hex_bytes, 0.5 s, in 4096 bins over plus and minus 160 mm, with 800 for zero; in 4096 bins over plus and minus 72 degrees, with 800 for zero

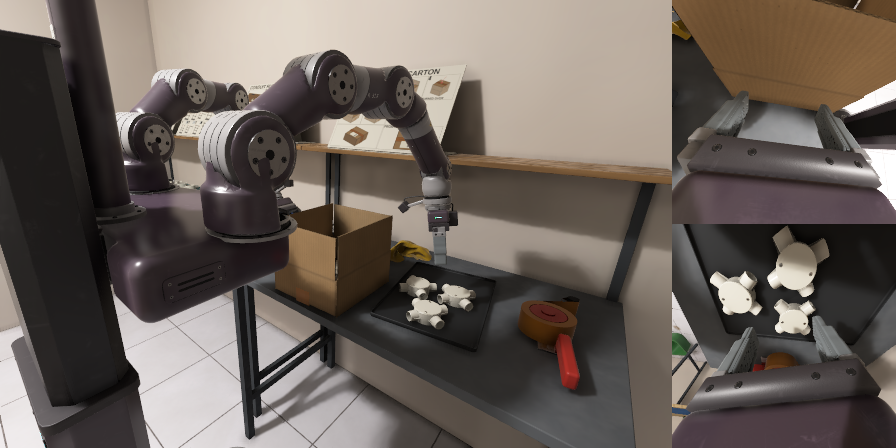R 281 321 762, 13 98 -15, 31 10 95, 76. L -120 331 947, 60 64 -48, -63 0 -78, 94. Base. Camera 456, 1 30 95, 100 -2 0

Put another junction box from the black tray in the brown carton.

62084BA377BA7E89292FC805803802800800800000800800800
